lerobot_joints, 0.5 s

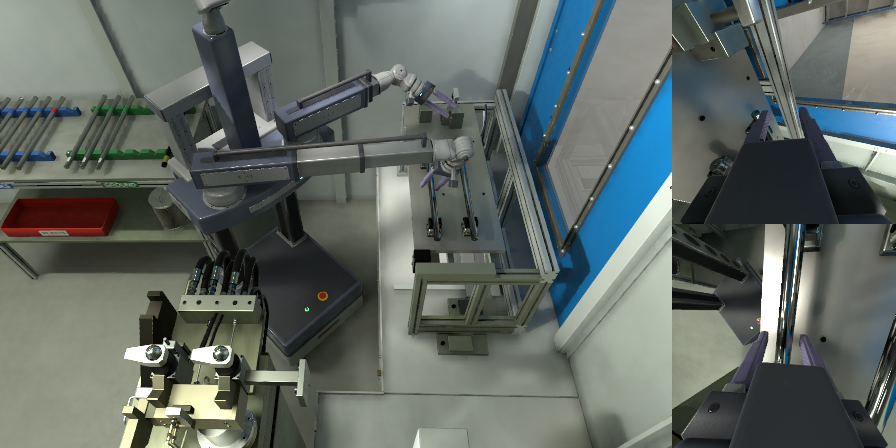R joints -51 188 197 13 -108 -81, 459 414 49, -37 -11 -92, 66 67 -34, 46. L joints 79 6 16 57 -59 19, 320 675 159, 81 37 -46, 42 20 89, 44. Torso joints 660. Camera 1123 -561 1315, -48 38 -79, 68 73 -6
{"right_j1.pos": -50.8, "right_j2.pos": 188.0, "right_j3.pos": 196.8, "right_j4.pos": 13.3, "right_j5.pos": -108.2, "right_j6.pos": -80.7, "right_grip.pos": 57, "left_j1.pos": 79.2, "left_j2.pos": 6.3, "left_j3.pos": 16.2, "left_j4.pos": 57.3, "left_j5.pos": -58.9, "left_j6.pos": 18.7, "left_grip.pos": 55, "t1.pos": 660.1}

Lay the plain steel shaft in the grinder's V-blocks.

{"right_j1.pos": -53.7, "right_j2.pos": 190.2, "right_j3.pos": 198.9, "right_j4.pos": 3.0, "right_j5.pos": -109.2, "right_j6.pos": -80.9, "right_grip.pos": 57, "left_j1.pos": 79.2, "left_j2.pos": 6.4, "left_j3.pos": 16.3, "left_j4.pos": 57.3, "left_j5.pos": -58.9, "left_j6.pos": 18.7, "left_grip.pos": 55, "t1.pos": 660.1}
